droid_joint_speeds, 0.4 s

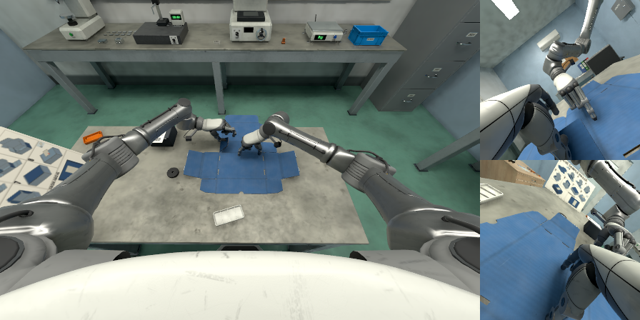R joints 43 31 -53 90 75 -62 -40, 604 -48 17, 1 0 -100, 0 100 0, 58, tips 10 1 135, 16 103 136, 7 47 76, -11 44 68. L joints 50 32 -48 60 131 -61 -88, 668 54 63, -1 -57 -82, 1 82 -57, 26, tips 15 -22 122, 17 -81 123, 7 -47 80, -11 -43 71. Torso joints 790. Base. Head 0 56. Camera 122 1 677, 56 0 -83, 0 -100 0

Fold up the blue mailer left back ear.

[0.00, 0.00, 0.00, 0.00, 0.00, 0.00, 0.00, 0.39, 0.000, 0.000, 0.000, 0.000, 0.002, 0.000, 0.000, -0.003, 0.005, 0.000, 0.000, 0.003, 0.03, -0.17, -0.09, -0.17, -0.17, 0.06, 0.00, 0.72, 0.000, 0.000, 0.000, 0.000, 0.000, 0.000, 0.000, 0.000, 0.000, 0.000, 0.000, 0.000, 0.000, 0.000, 0.000, 0.000, 0.00, 0.00]
